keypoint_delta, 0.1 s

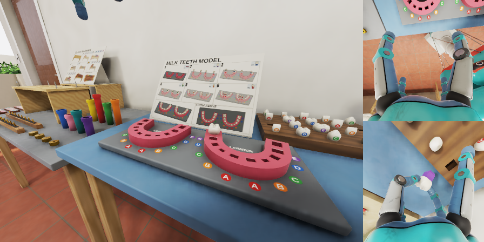R 610 108 290, -1 100 1, 43 -1 90, 23, tips 0 -17 123, 85 0 117, 0 19 123, -80 0 120. L -158 -110 192, 0 100 0, 97 0 22, 126, tips 0 73 123, 73 0 123, 0 -73 123, -73 0 123. Base. Head -13 19. Camera 980, 0 33 94, 100 0 0

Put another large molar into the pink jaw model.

R500517500506500512494501486t500507497i501500500m500492497r500500500 L500500500500500500500500500 B500500500
